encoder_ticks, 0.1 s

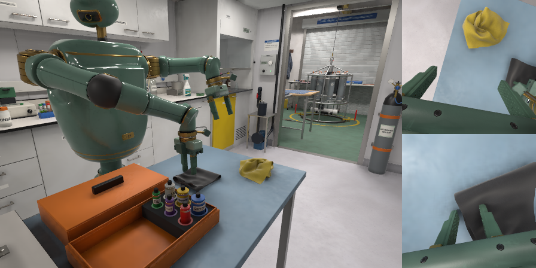R joints 85 0 -110 79 104 -83 28, 438 42 16, 6 -3 -100, 98 -19 7, 37. L joints 100 58 -95 121 103 -94 93, 468 248 200, 34 0 -94, -1 -100 0, 110. Torso joints 389. Base. Camera 906 -574 391, -53 79 -29, 83 56 0
3021,2046,802,2943,3235,1100,2367,37,3190,2709,963,3425,3215,975,3102,110,389,0,0,2048

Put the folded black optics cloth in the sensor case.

3010,2045,801,2933,3226,1108,2359,37,3189,2708,963,3423,3215,975,3100,110,389,0,0,2048
